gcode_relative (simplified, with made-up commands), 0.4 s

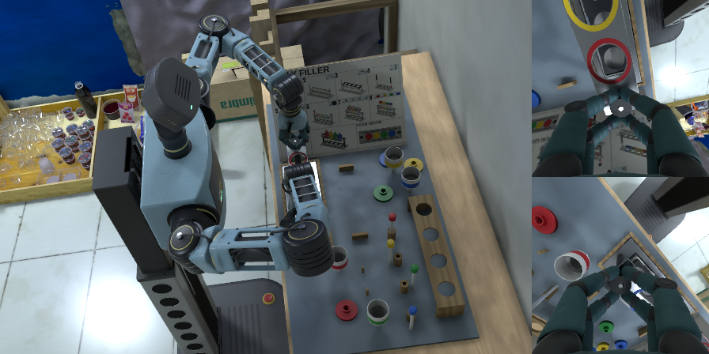R 327 -42 155, 0 0 -100, -72 69 0, 2, tips 19 -8 130, 19 10 130, -19 8 131, -19 -9 130. L 329 268 154, 0 0 -100, -96 26 0, 0, tips 20 6 131, 19 -9 131, -19 -6 130, -19 9 131. Base. Camera 335 -988 1601, -6 62 -79, 99 -8 -14

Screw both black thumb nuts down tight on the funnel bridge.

T1 G91 G1 X0.0 Y0.0 Z0.0 A0.0 B0.0 C0.0 S38.1
T1 M100 (thumb) 0.1 -14.2 0.5
T1 M100 (index) 0.0 15.5 0.3
T1 M100 (middle) 0.0 15.8 0.2
T1 M100 (ring) 0.0 -15.6 0.6
T2 G91 G1 X0.0 Y0.0 Z0.0 A0.0 B0.0 C0.0 S40.2
T2 M100 (thumb) 0.0 18.2 0.4
T2 M100 (index) 0.0 -16.3 0.3
T2 M100 (middle) 0.0 -16.9 0.2
T2 M100 (ring) 0.0 17.2 -0.1
